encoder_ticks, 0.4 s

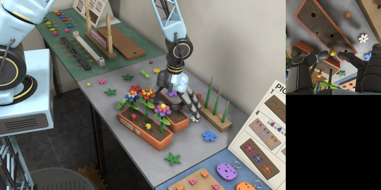R joints -8 36 -7 121 11 26 20, 590 25 78, -6 1 -100, 88 -46 -5, 24, tips 0 -25 158, 30 119 162, 0 22 160, -30 119 162. Torso joints 497. Camera 276 -736 794, 21 75 -63, 97 -25 2
1954,2461,1969,3429,2174,2345,2276,24,0,-25,158,30,119,162,0,22,160,-30,119,162,497

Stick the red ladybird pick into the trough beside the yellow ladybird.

1946,2427,1959,3430,2166,2378,2283,24,0,-24,158,30,124,157,0,23,160,-30,124,157,498
